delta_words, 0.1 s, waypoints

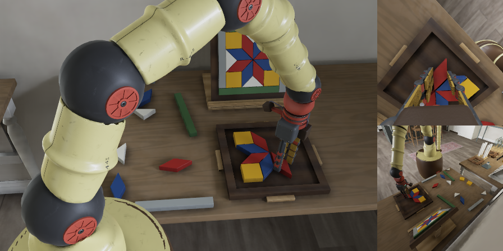R 278 823 701, 0 100 0, -65 0 -76, 38. Base. Camera 870, 0 70 72, 100 0 0

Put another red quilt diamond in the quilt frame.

R left 4 down 4 tipaway 0 close 6 B500500500
